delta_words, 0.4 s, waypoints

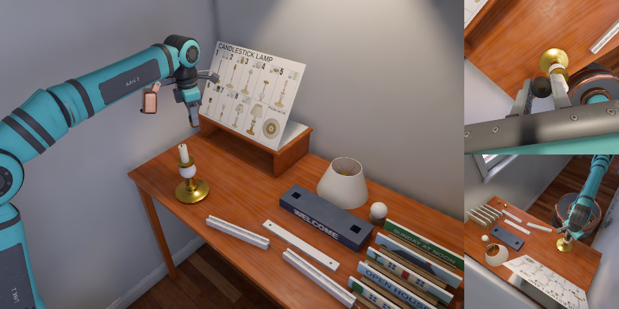R -169 542 895, 0 100 1, 35 1 -94, 29. Base. Camera 816, -5 61 79, 100 8 0

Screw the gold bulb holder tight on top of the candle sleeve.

R left 40 down 15 near 54 tipnear 1 ccw 18 close 29
